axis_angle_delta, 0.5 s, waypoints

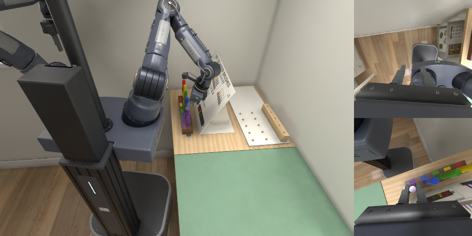R 208 -336 165, 2 41 -91, 100 -5 0, 18. L 236 235 422, 0 0 -100, 0 -100 0, 40. Base. Camera -591 -410 806, 73 12 -67, 15 -99 -2

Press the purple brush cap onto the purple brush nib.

right position: -0.1 -0.1 -0.3; rotation: 0.97 0.22 -0.08 0.3; gripper: 0.0
left position: 0.0 0.0 0.0; rotation: 0.22 -0.97 0.05 0.1
base: 0.0 0.0 0.0
